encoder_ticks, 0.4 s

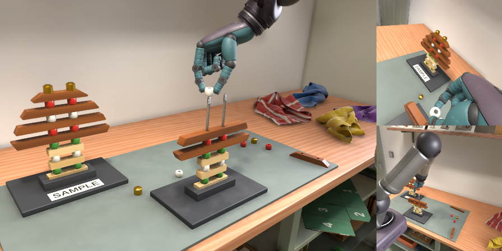R joints 55 43 64 120 -22 13 -10, 469 104 260, -14 26 -96, 87 50 0, 5, tips 15 34 124, 15 62 125, 6 45 63, -10 42 56, -22 42 51. Torso joints 853. Base. Camera 29 537 394, 71 -62 -33, -64 -77 4
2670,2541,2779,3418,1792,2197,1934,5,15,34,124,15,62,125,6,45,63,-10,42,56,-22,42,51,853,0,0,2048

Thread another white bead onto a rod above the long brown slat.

2653,2552,2755,3420,1784,2178,1932,0,15,41,122,16,54,123,6,45,63,-10,41,57,-21,42,50,853,0,0,2048
